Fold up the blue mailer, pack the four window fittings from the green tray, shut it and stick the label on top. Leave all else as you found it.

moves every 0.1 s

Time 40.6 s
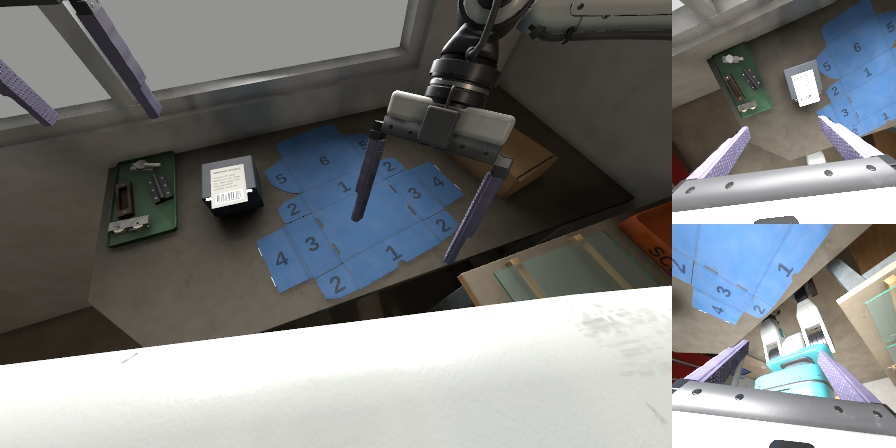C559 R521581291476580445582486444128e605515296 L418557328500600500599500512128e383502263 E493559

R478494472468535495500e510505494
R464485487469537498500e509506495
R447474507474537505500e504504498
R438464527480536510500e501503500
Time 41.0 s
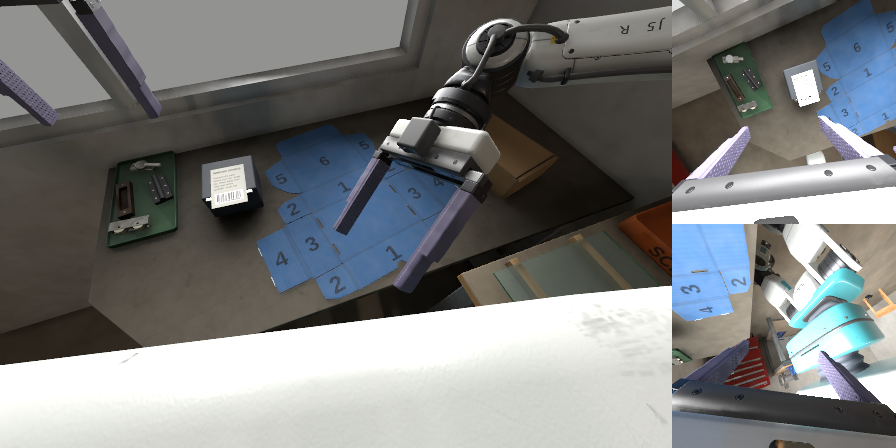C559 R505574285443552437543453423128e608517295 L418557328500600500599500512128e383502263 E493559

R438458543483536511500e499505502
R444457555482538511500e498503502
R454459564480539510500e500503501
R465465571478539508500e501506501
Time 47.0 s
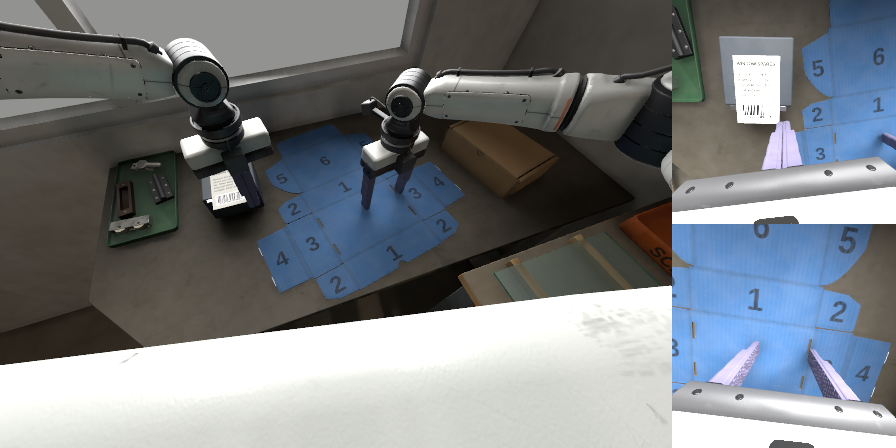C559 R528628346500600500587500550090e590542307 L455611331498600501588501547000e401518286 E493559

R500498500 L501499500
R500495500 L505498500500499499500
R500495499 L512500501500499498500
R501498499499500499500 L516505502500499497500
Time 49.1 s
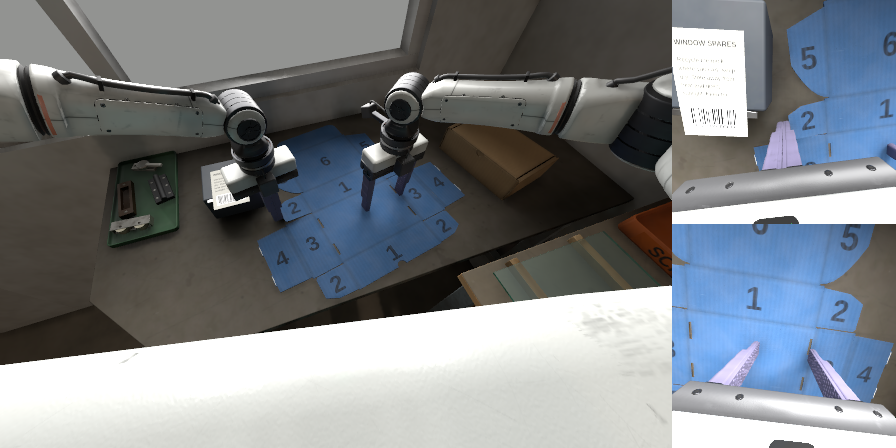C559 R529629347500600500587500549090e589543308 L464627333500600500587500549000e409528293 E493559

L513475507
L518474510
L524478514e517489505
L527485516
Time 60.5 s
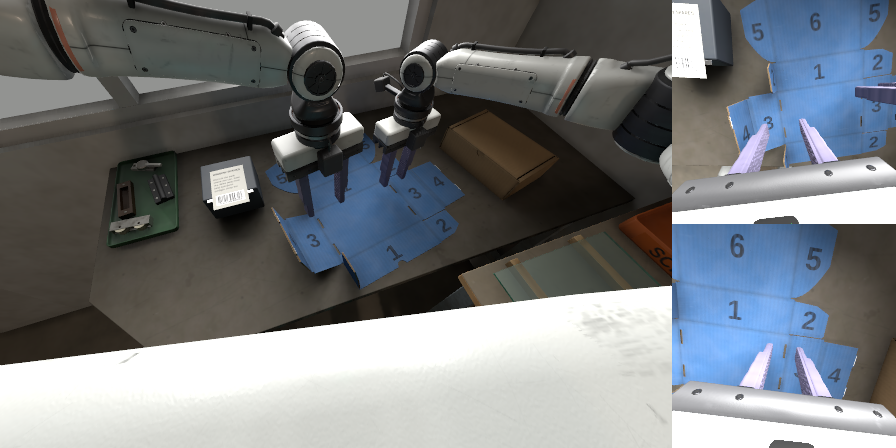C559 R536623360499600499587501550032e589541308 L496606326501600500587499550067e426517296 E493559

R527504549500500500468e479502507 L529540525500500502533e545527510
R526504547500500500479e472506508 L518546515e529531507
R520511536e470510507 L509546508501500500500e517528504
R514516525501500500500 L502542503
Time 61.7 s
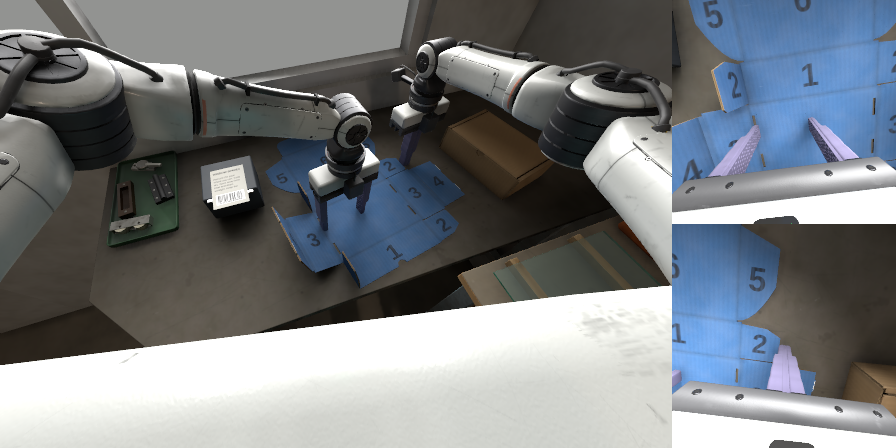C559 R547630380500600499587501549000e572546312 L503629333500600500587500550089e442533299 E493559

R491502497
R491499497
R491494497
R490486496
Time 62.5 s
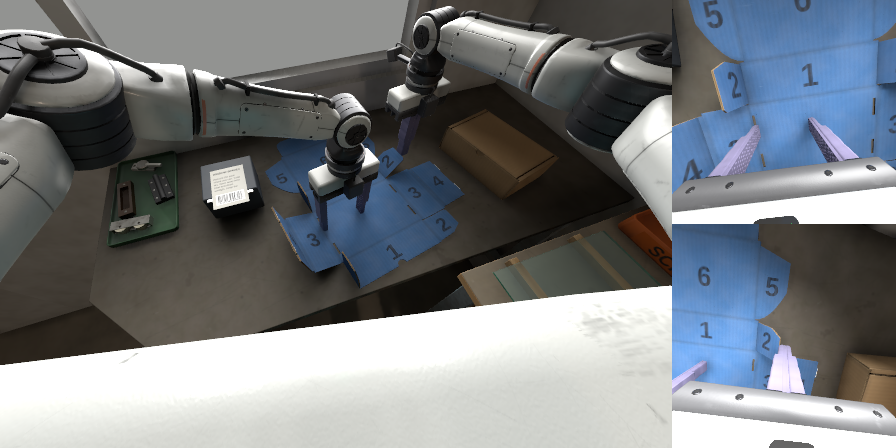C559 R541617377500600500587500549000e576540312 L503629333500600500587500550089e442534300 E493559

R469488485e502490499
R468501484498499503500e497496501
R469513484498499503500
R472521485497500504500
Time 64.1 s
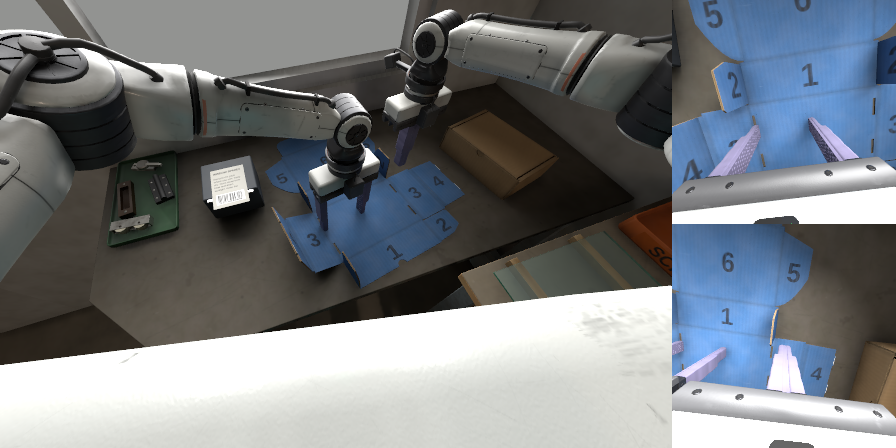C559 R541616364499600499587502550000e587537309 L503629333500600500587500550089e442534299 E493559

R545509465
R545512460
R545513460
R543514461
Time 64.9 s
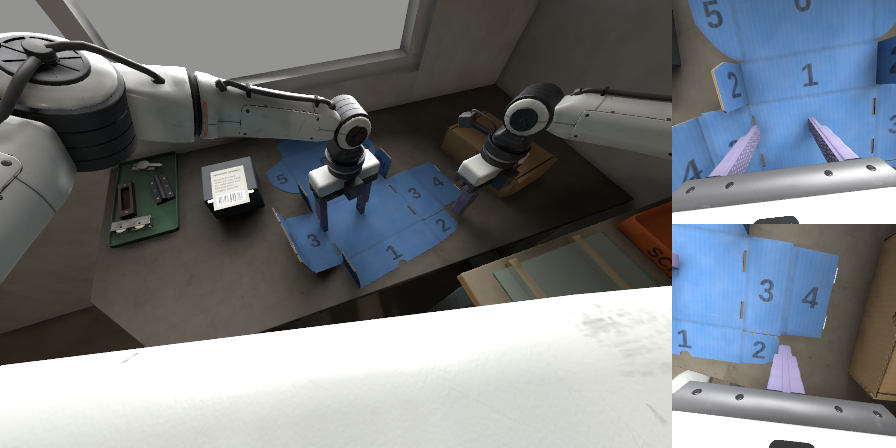C559 R573628336498600499587502550000e622539284 L503630333500600500587500550089e443534299 E493559

R503514498
R500507502
hold
R500503501
hold
R499503501
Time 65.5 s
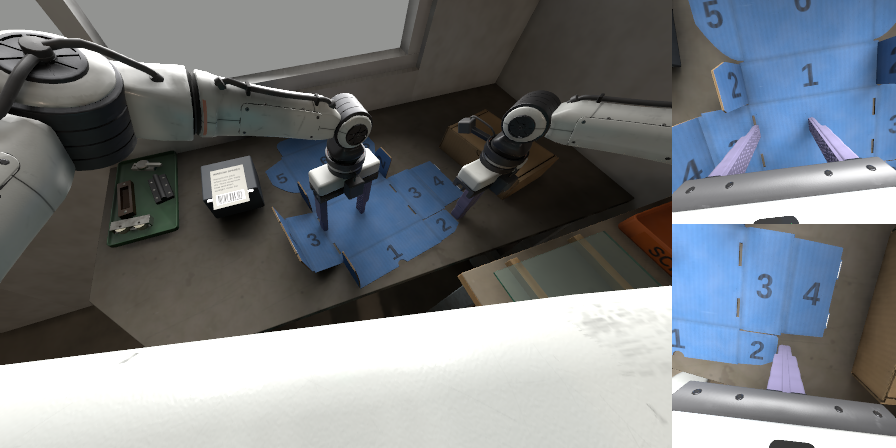C559 R573630336499600499587502550000e622539284 L503629333500600500587500550089e443534299 E493559

R495503500
R491504498
R490504497
R491503497
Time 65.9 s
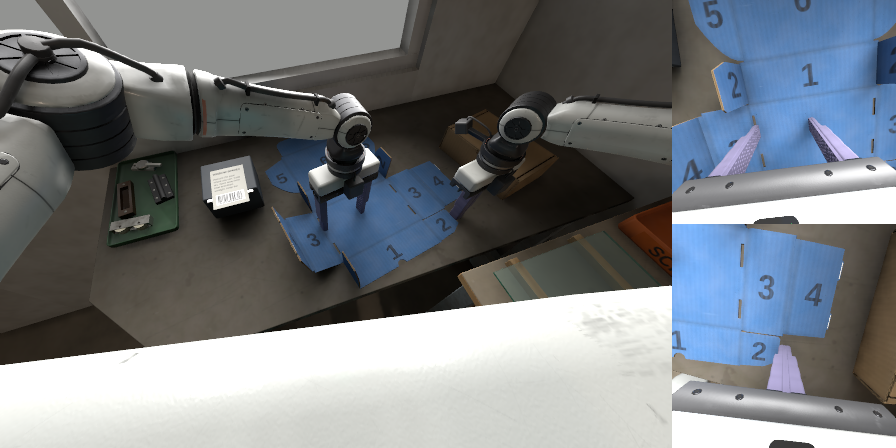C559 R572630336500600500587500549000e621539284 L503629333500600500587500550089e442533299 E493559

R492500497
R491496497
R491487498
R489480497
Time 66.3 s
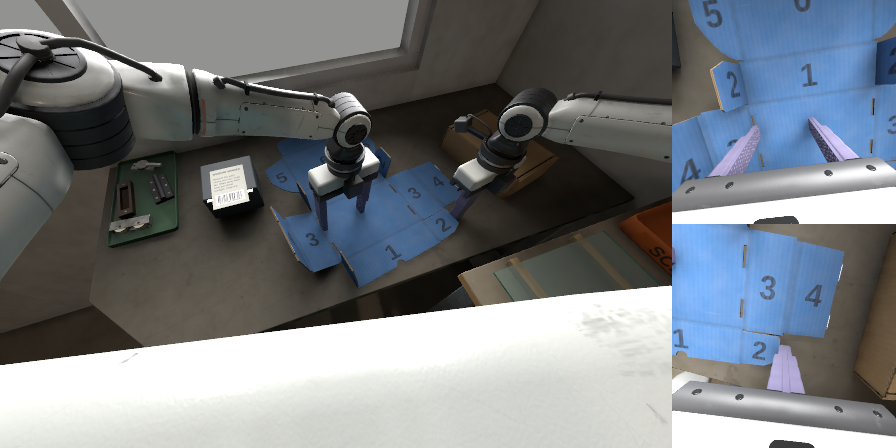C559 R571627335500600499587500549000e621539284 L503629333500600500587500549090e442533299 E493559

R484476494
R478476491
R473480488
R469487486
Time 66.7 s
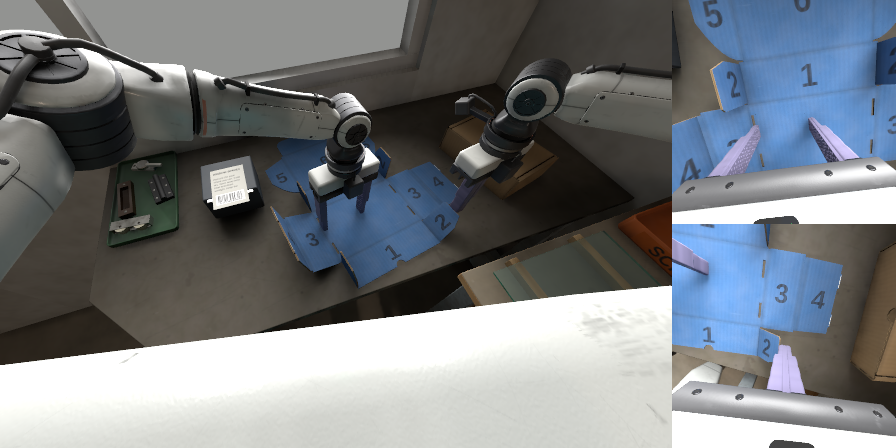C559 R565616332500600500587500549000e621536284 L503629333500600500587500549089e442534300 E493559

R470500485
R473508486498500503500
R474516486497500505500
R476521487497500506500e494506506
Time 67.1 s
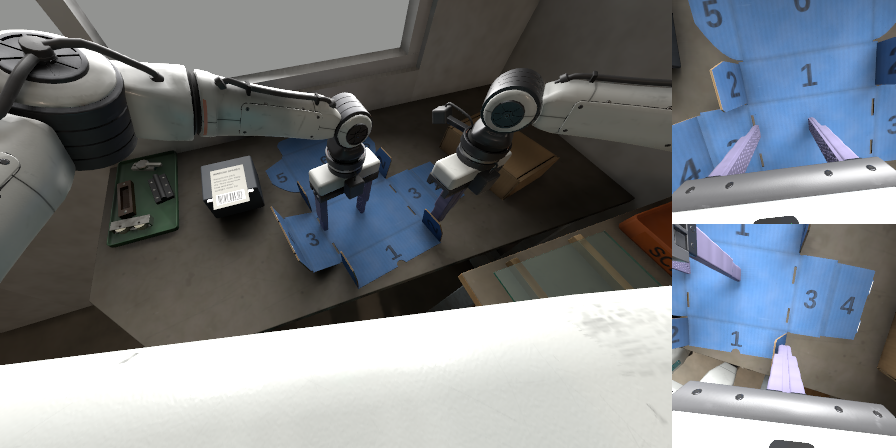C559 R553618325496600497587505550000e618537288 L503629333500600500587500549089e443533299 E493559

R482527490497500505500
R488529494497500504500
R494520498
R499505501
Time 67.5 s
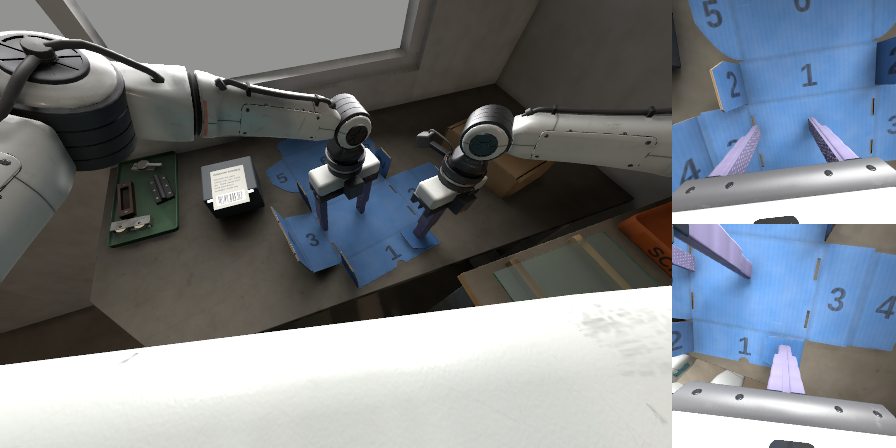C559 R547628321491599494586511549000e616541290 L503630333500600500587500549089e443534299 E493559

R503495503502500498500
R509484507503500495500
R520474515503500494500
R529471524503500495500
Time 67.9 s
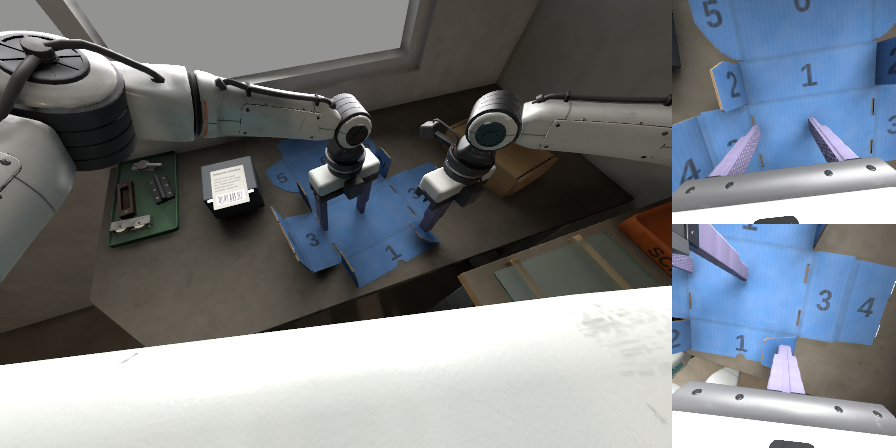C559 R551622324496600498587504549000e617538289 L503629333500600500587500549089e443534299 E493559

R533482536
R533496546
R531507553e490500511
R528513556e482501519
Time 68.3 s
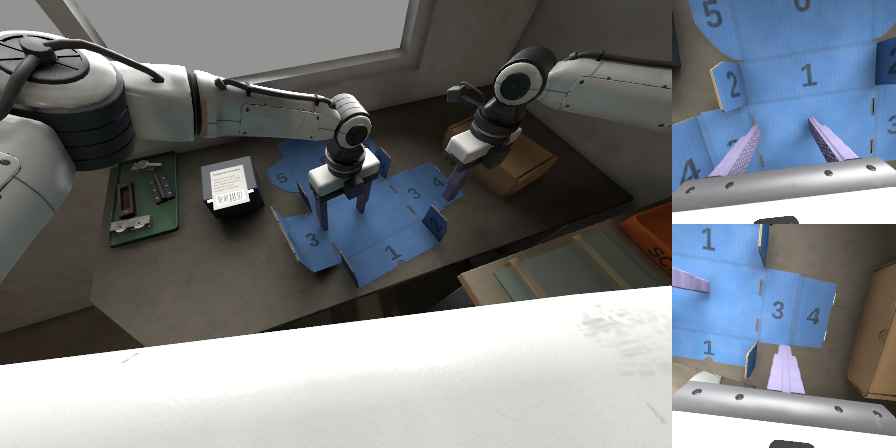C559 R565618343498600498587503549000e616537290 L503629333500600500587500549089e442534299 E493559

R526516557
R525517554
R520520543501500499500
R513523529
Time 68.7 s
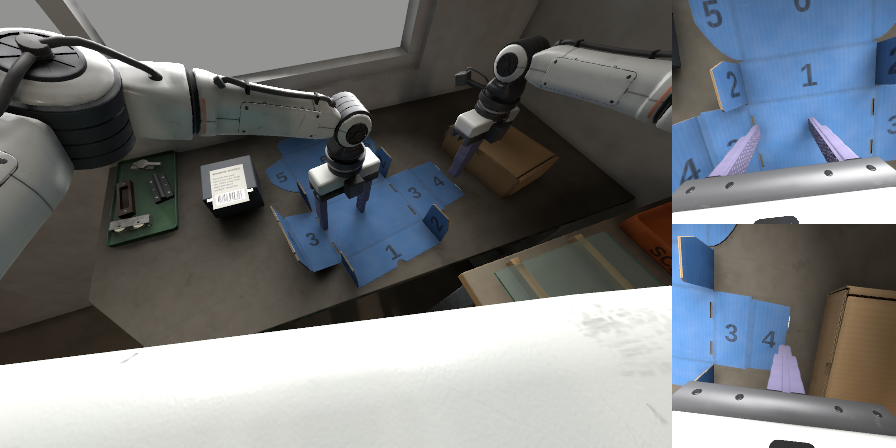C559 R576624365498600498587503549000e606540299 L503629333500600500587500549089e442533299 E493559

R506521515
R502516506
R500509502
hold
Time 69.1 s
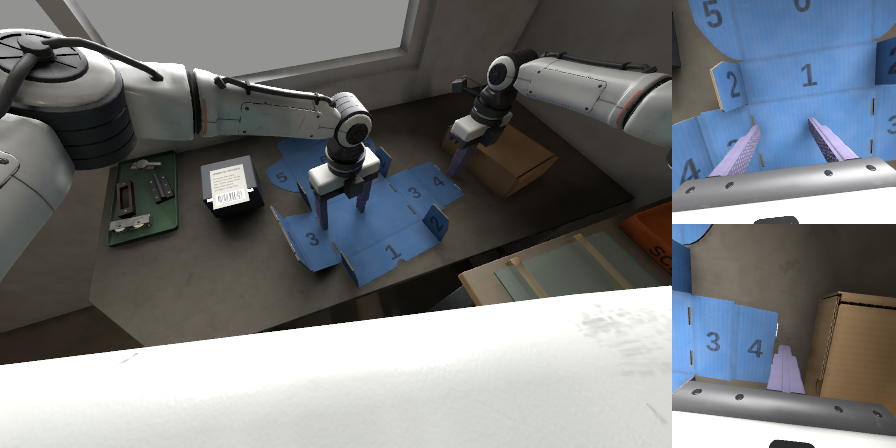C559 R578630369499600499587502550000e602543301 L503629333500600501587500549089e443533300 E493559

hold
R496505499
R493504496500501500500
R491504495
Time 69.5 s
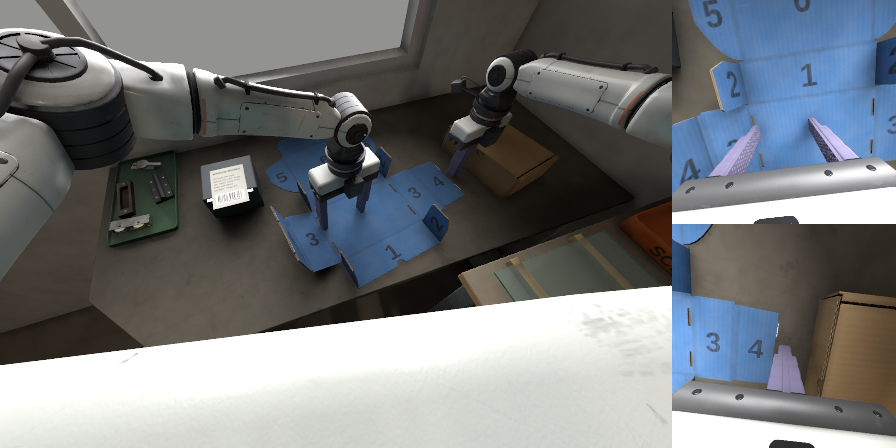C559 R577630368499600500587501549000e603543300 L503629333500600500587500549089e442533299 E493559

R492504496
R494500497
R496495498
R495487498
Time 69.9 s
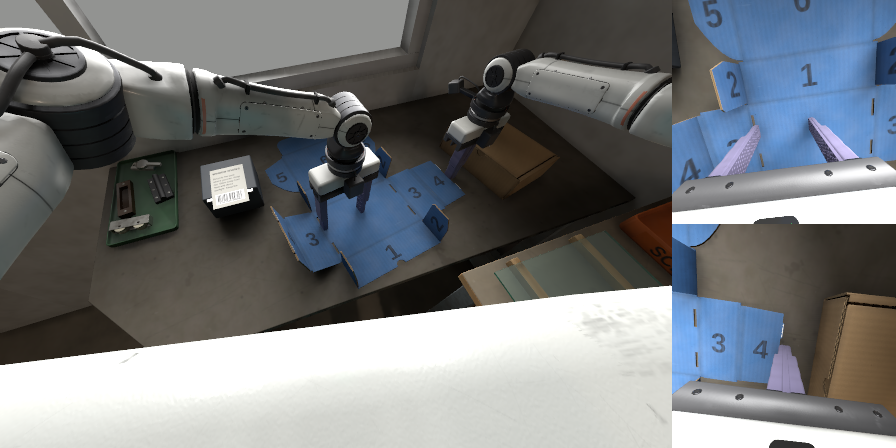C559 R576628367500600500587500549000e603542300 L503629333500600500587500549089e442533299 E493559

R492480496
R486476493
R480475490e503485499
R474479487
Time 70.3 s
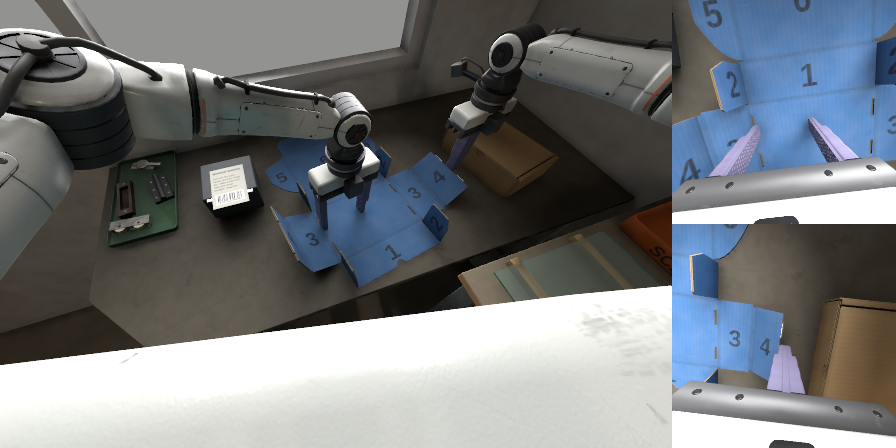C559 R572618365500600500587500549000e605538299 L503629333500600500587500549089e442534299 E493559

R470485484
R466498482
R469509483498500502500
R485517493496500506500
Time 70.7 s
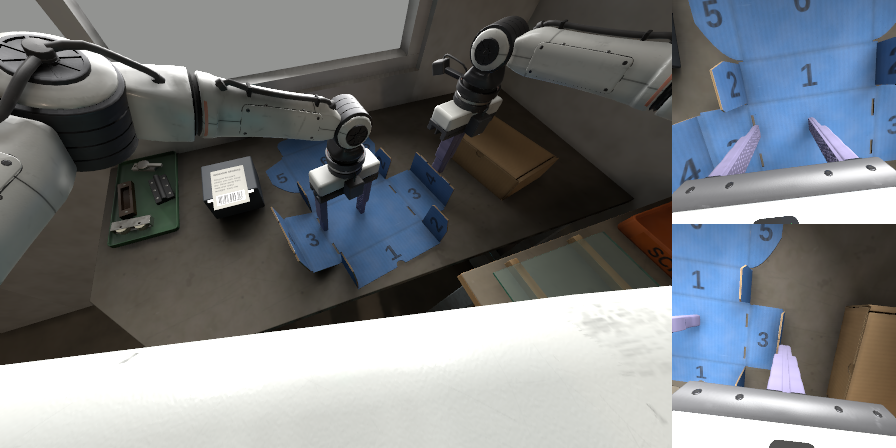C559 R559615358499600499587501549000e605537300 L503630333500600500587500549089e443534299 E493559

R504521503495500509500
R510527505496500507500
R506528504
R501514502
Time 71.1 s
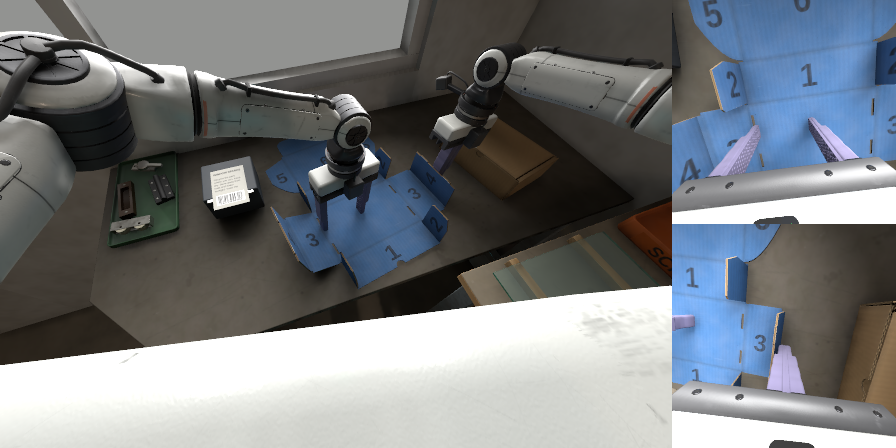C559 R561625359490599494587512548000e604542300 L503630333500600500587500549089e442534299 E493559

R499495501
R496482499e504489498
R492478497e504487498
R485476493e501488501
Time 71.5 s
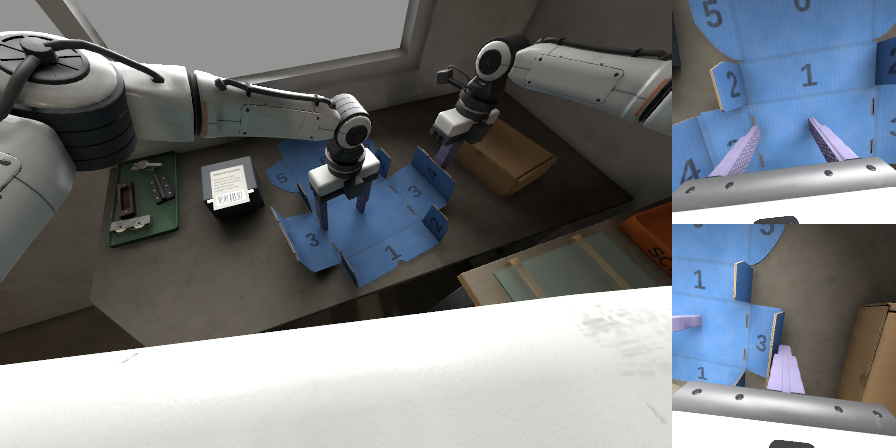C559 R560619358490599495587511549000e605539299 L503629333500600500587500549089e443534299 E493559

R477476489499500501500
R469481484
R467486483
R489490495
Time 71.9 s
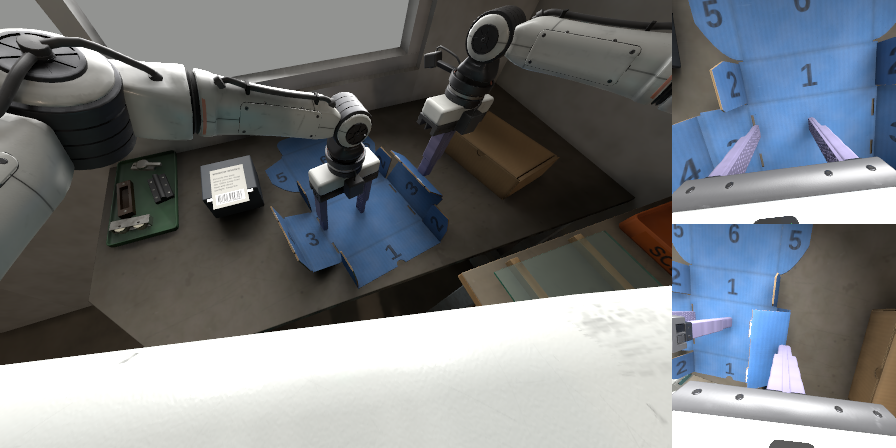C559 R548610352490599494587512548000e605535300 L503629333500600500587500549089e442533299 E493559

R515491510
R528486517
R528481516500500500500
R516482507501500498500e503489498
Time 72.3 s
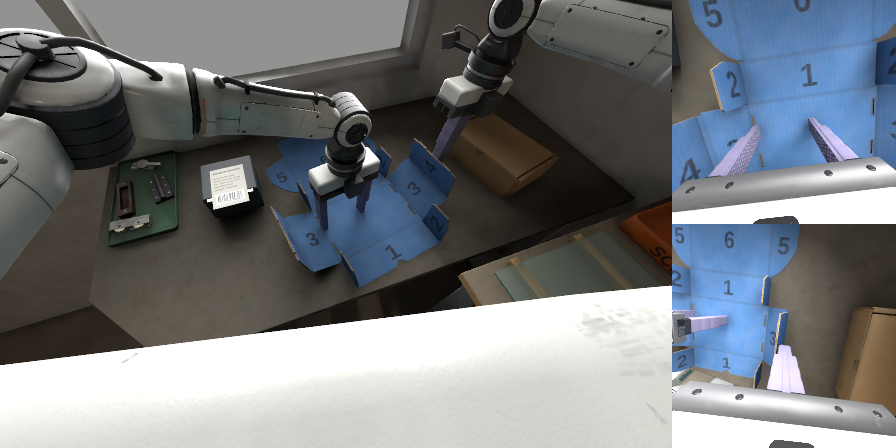C559 R557603357490599494587512548000e606533299 L503629333500600500587500549089e442533299 E493559

R504486494501500497500e505489496
R499491475e515494488
R500497459500500499500e525497478
R502505447
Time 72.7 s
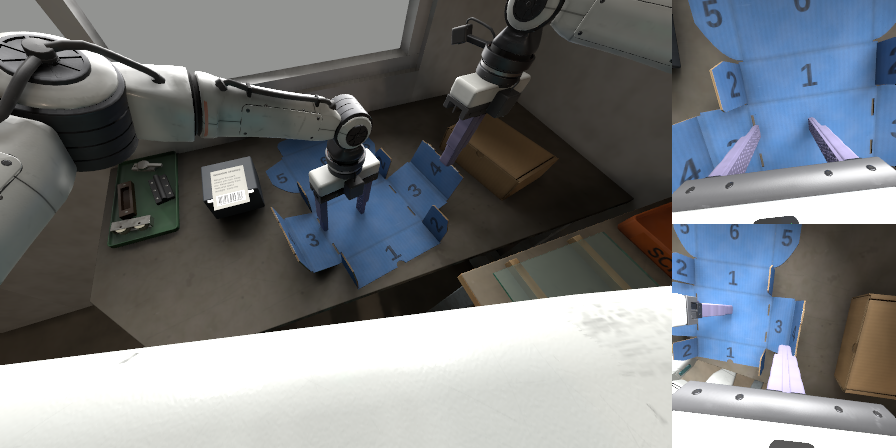C559 R558599347493600496587508549000e613530293 L503629333500600500587500549089e443534299 E493559

R504513439
R505520440
R505526446499500500500
R505537460
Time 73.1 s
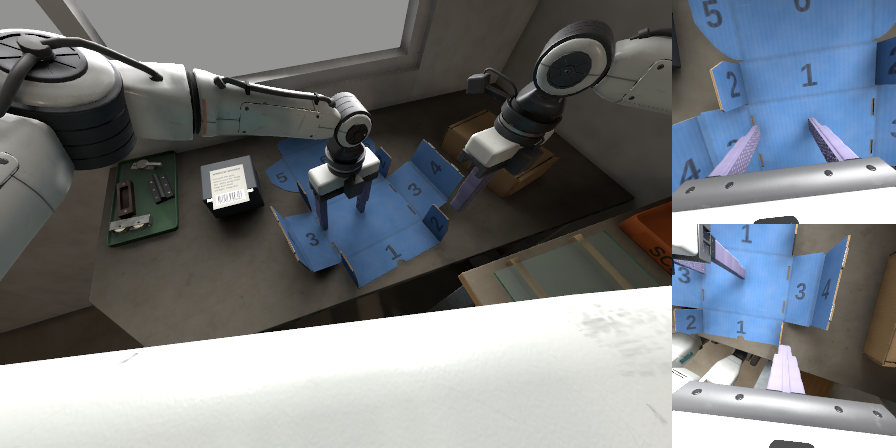C559 R560606321493600497587508549000e625533279 L503629333500600500587500549089e442533299 E493559

R505545476e507510488
R503541489e503506496
R501529496e499506501
R500515500
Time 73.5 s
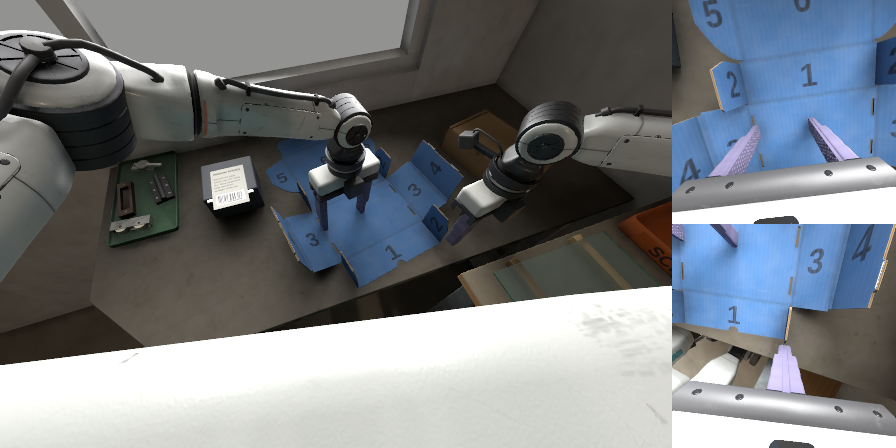C559 R562623314493600496587508549000e627537276 L503629333500600500587500549089e443534299 E493559

R500505501
hold
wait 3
R501501502
hold
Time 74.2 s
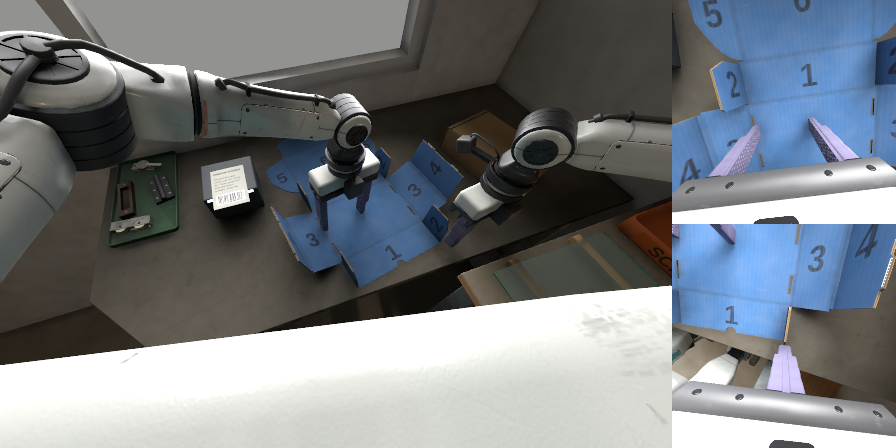C559 R562624314493600496587508549000e627538276 L503629333500600500587500549089e443534299 E493559

R500501502
hold
hold
R497498503
R494493505
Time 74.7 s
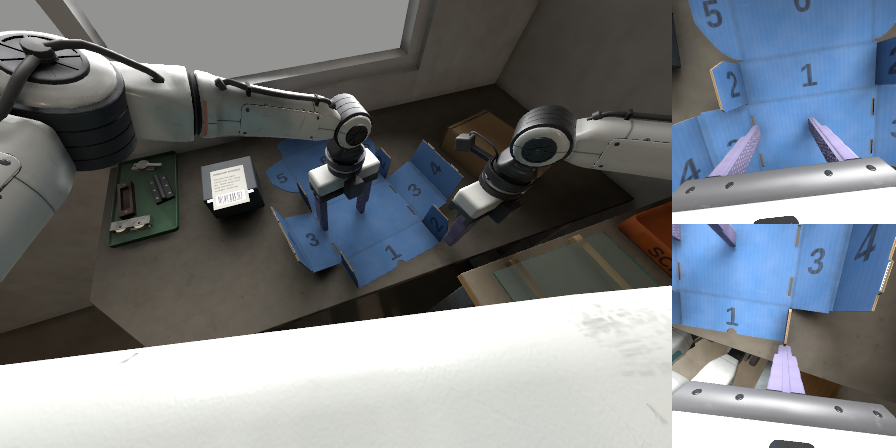C559 R561623315493600496587508549000e626538277 L503629333500600500587500549089e443534299 E493559

R493487507
R494484509
R493482515
R491482519
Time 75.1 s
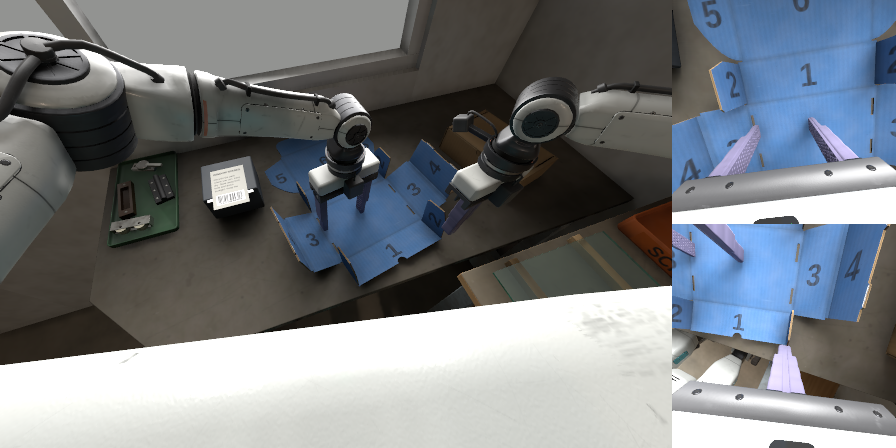C559 R558616319493600495587508549000e624536280 L503629333500600500587500550089e442534299 E493559

R488485522
R486488525501499501500
R485493527
R486498528
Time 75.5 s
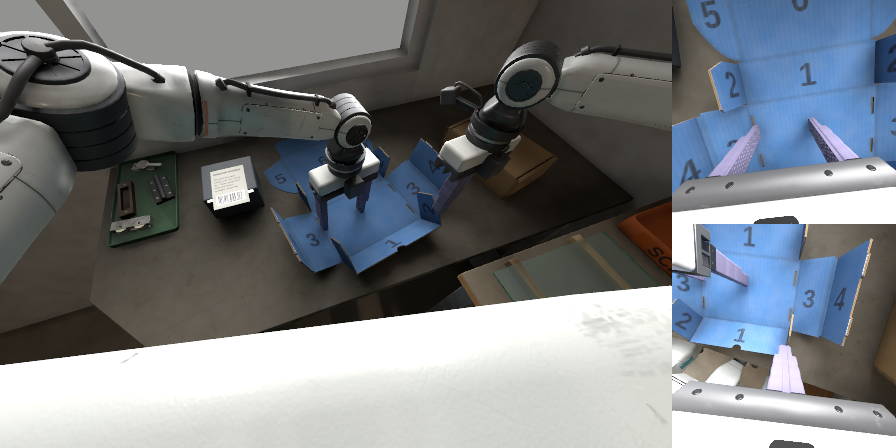C559 R553610328493600495587509549000e619535287 L503629333500600501587500550089e443534299 E493559

R486503527
R487508525e482500518
R489512522
R491515519
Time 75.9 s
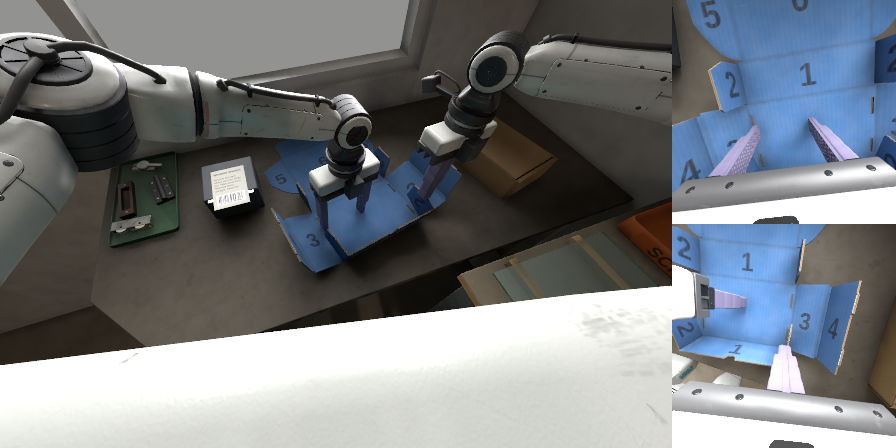C559 R547612338492600496587509549000e612535295 L503630333500600501587500550089e443534299 E493559

R495512511
R500506501
R509493487
R516480474
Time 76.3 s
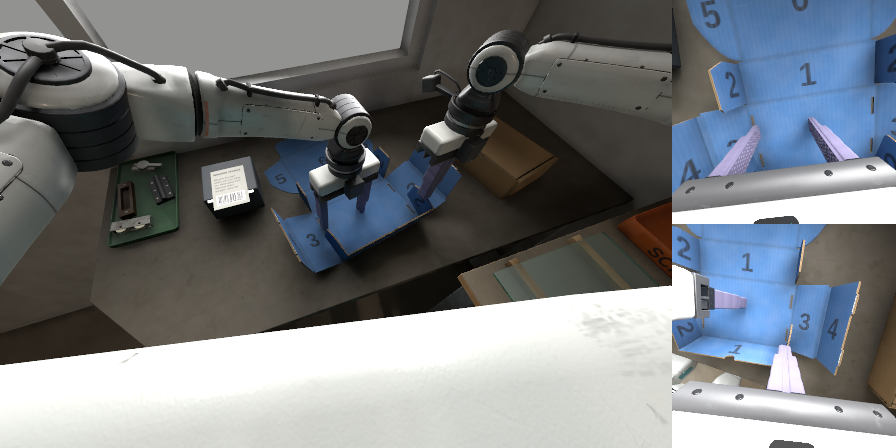C559 R549610335492600496587509549000e612535294 L503630333500600500587500550089e443534299 E493559

R518477470
R517481471
R511491482
R503498494
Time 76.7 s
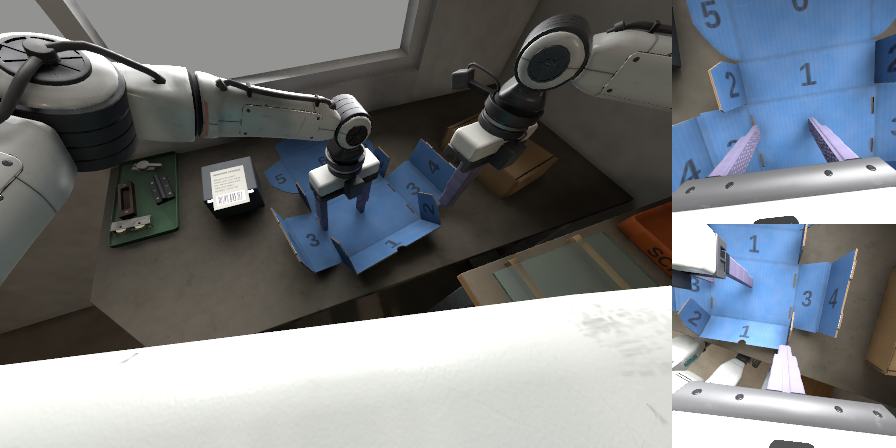C559 R554604326492600496587509549000e621533285 L503630333500600501587500550089e443534299 E493559

R500501500
hold
R500501501500500500510 L498510497
R499501500500495500507 L498502498
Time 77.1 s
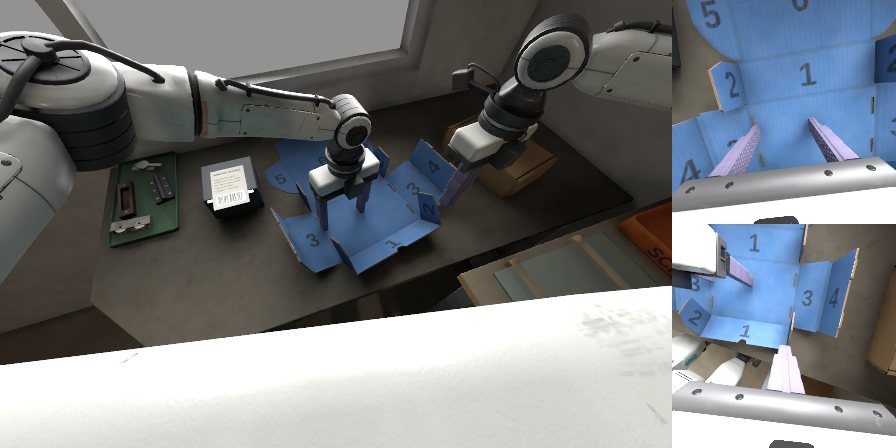C559 R554604325492600496586509550000e621532285 L503630333500600500587500550089e443534299 E493559

R497502499501489500511 L498489498
R494502496502481499500 L499468498
R492502494502474499510 L499451500500502500500
R491502494503470499500e495497505 L494455504500511500500e491475498
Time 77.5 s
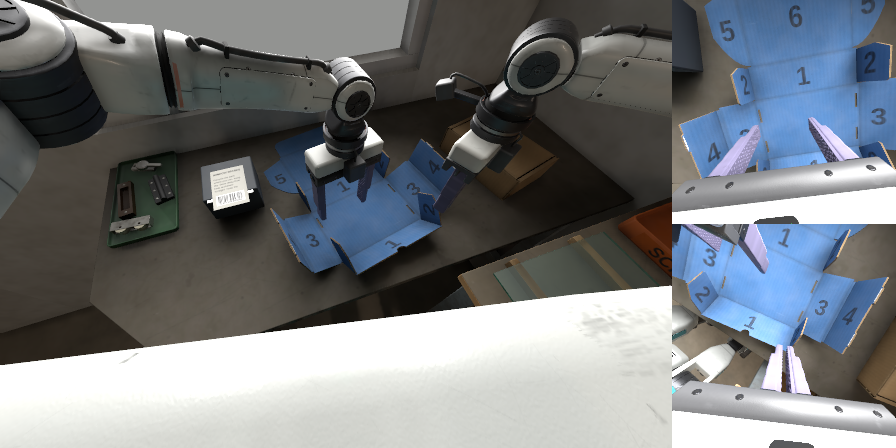C559 R551604323495600496566506575018e619533286 L502615333500600500588500547090e440527299 E493559

R491503494503469499521e496496505 L490468506500522500500e489481497
R490503494503469499500e496499505 L485481509501533500500e485492498
R490503494503469500509e496500504 L481492511501541500497e483500499
R491503493503469500500 L480497513501545499500e482503499
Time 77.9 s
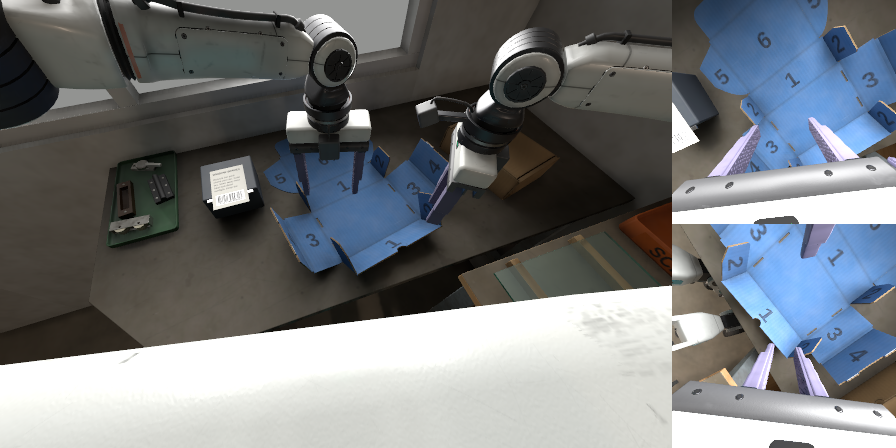C559 R547605320496600499523501597037e617532288 L495607337501600502600499495090e433522298 E493559

R491503494503468499508 L480498513501545499500e481504498
R490503494503468499500 L479498513502545500500e483503498
R490503494503469499509 L480499513502545500500
R491505494503469499500 L482504512502544500500
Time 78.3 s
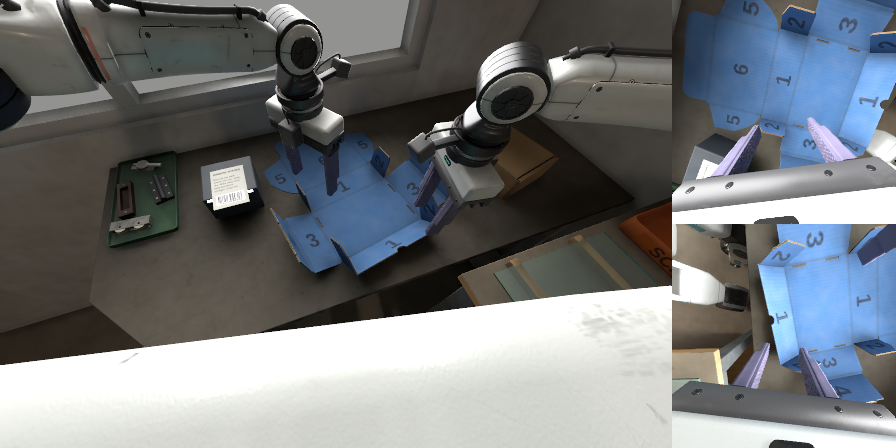C559 R543606318498600503475497597054e615532290 L486606342503600503574499433087e426524297 E493559

R491507494503470500500 L484512510502540500500
R493515495502479500500 L490529506501525500500
R496524497501488500500 L495543503e503520502
R498529499 L498547501
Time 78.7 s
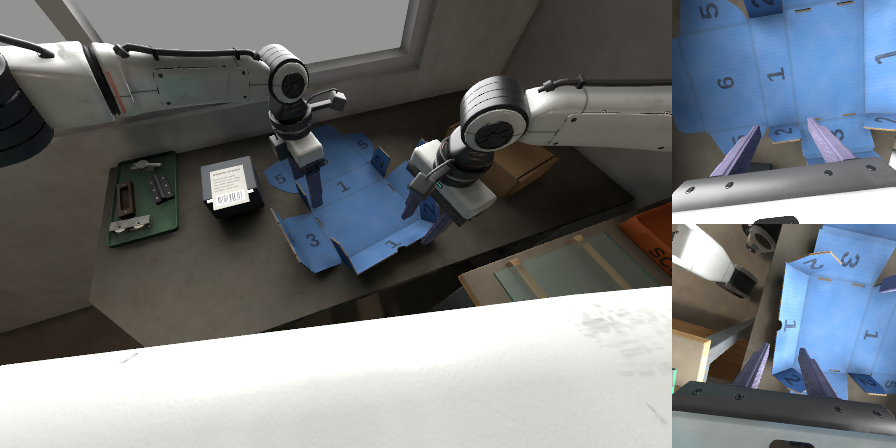C559 R541614316497600504449495586054e614535292 L482620345504600502551500414087e423531297 E493559

R500528500501499500503 L499540501
R500521500 L500528500
R500513500 L500516500
R500506500 L500508500
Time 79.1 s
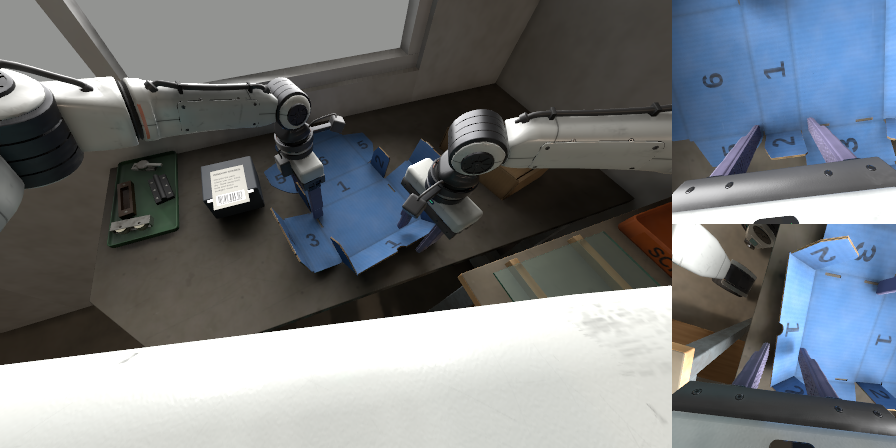C559 R541622316497600506449494586054e613539293 L482629345504600503551500414087e425538298 E493559

R500503501499500500503
R500501501499500500503
R500500501500500500503
hold
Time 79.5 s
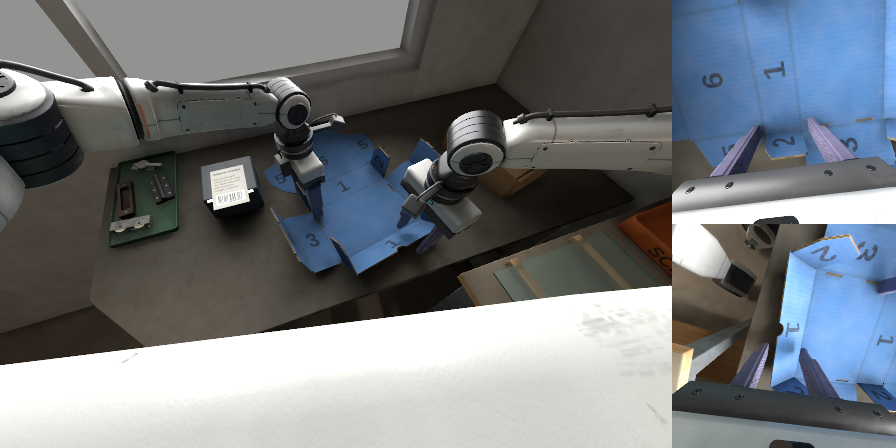C559 R540623316497600505449494586057e613539293 L482629345504600502551500414087e425538298 E493559

hold
R497497506500501500493
R494494512500501500483
R493491514
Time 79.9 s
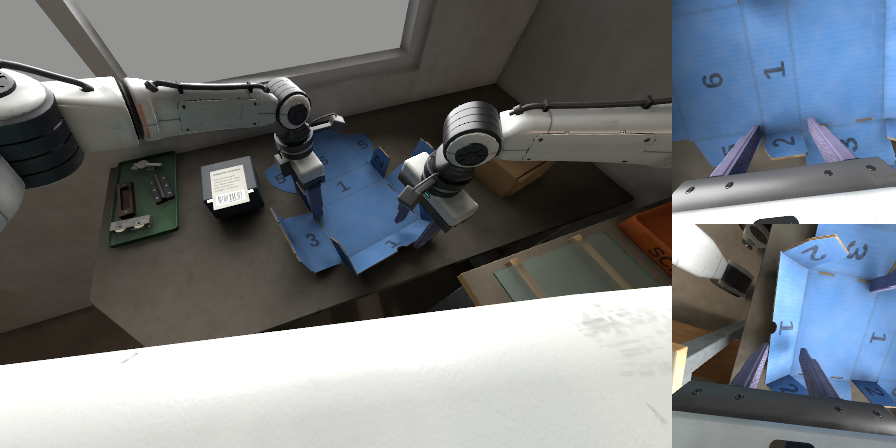C559 R539621319497600505450494586052e612539294 L482629345504600502551500414087e425538298 E493559

R493490513500500500469e493492507
R492491516
R492495514500500500484
R496501508
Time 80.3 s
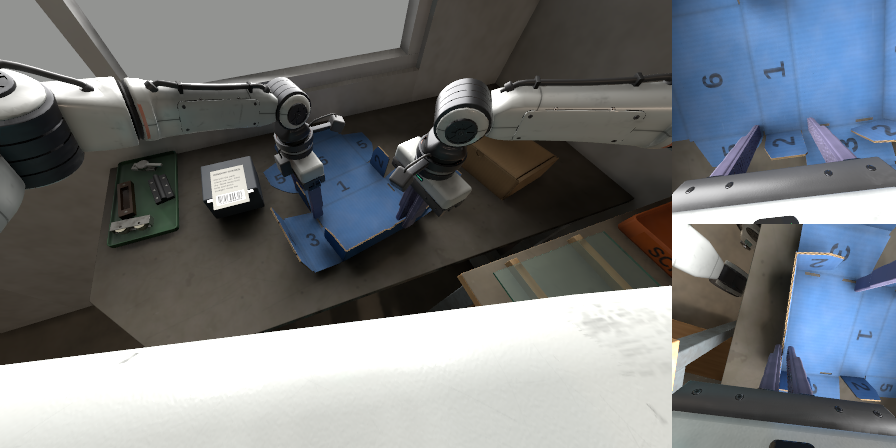C559 R536617324497600505449495586011e608536297 L482629345504600502551500414087e425538298 E493559

R499508501
hold
R500503501
hold
R500502502500500500489
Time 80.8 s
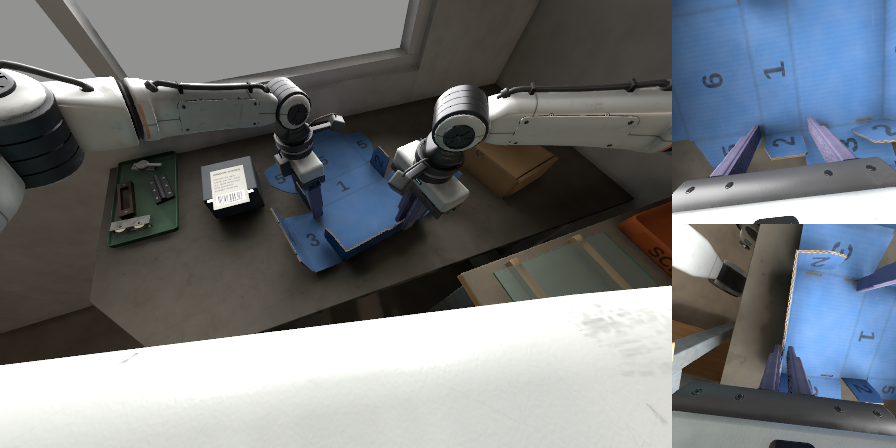C559 R536619323497600505449494586011e608537297 L482629345504600502551500414087e425538298 E493559

hold
R500501501
hold
hold
hold
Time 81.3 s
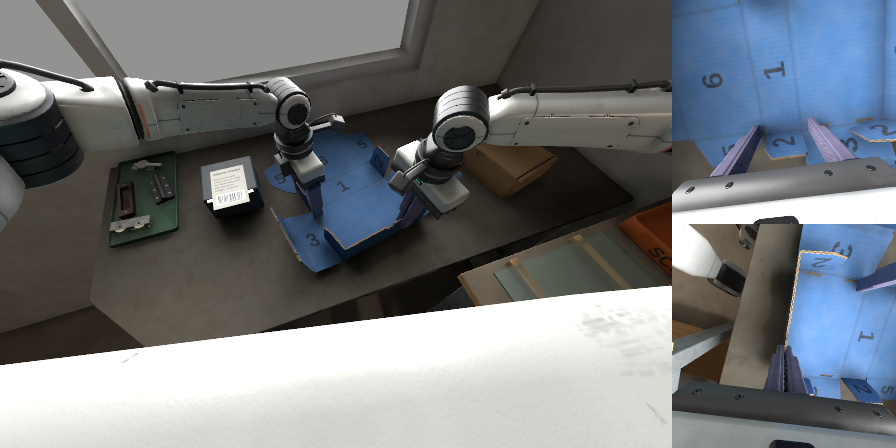C559 R536619324497600505449494586002e608537297 L482629345504600502551500414087e425538298 E493559

R501501501 L500507499500500499500
R501504501 L497499494501501495500
R501507501 L494491489502501491500
R501508500 L495485490501500493500
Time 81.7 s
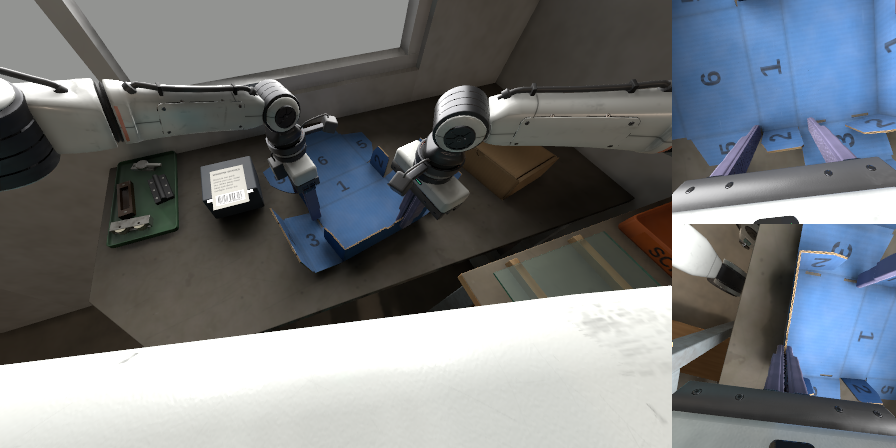C559 R536619324497600505449494586002e608538297 L481628342511599504550498414087e418537296 E493559

L500483495500500497500
R501508500 L504485496
L504486495e498489500
L506485492e500488500
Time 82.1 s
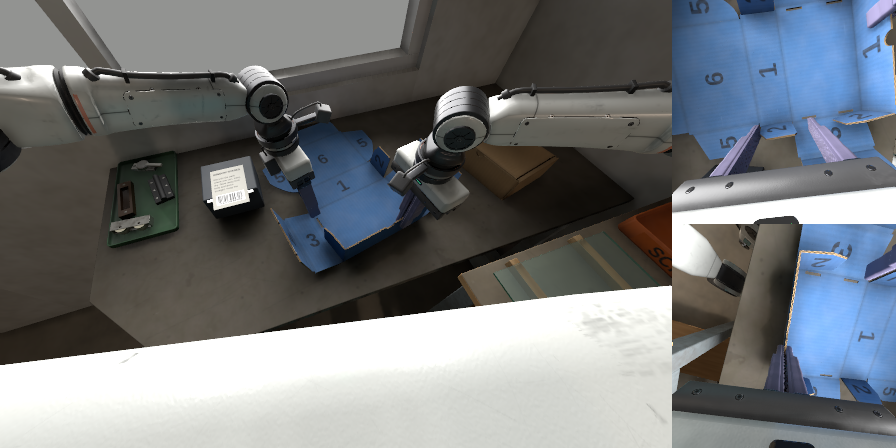C559 R536620324497600505449494586002e609538297 L481621340513599505550497414087e414534295 E493559

L508486488e500490500
L512486483e501489500
L514487480
L516491477
